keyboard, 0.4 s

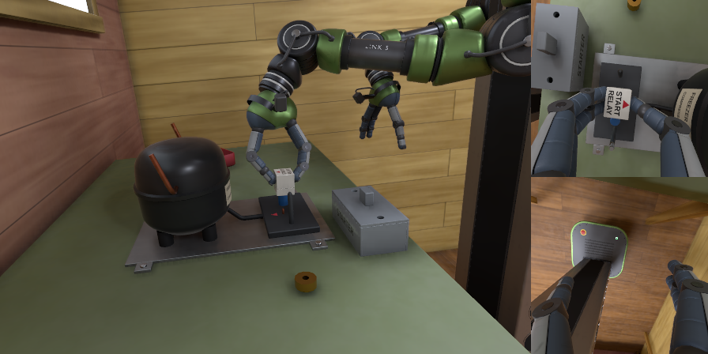R 295 244 963, 0 100 0, -37 0 93, 126, tips 0 -75 146, 12 74 147, -12 74 147. L 14 213 626, 9 93 -35, -99 5 -14, 25, tips 0 20 144, 12 -23 147, -12 -23 146. Base. Camera 1154, -2 32 95, 100 8 0

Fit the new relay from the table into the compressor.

L> d2 f15 s1 l1 x15
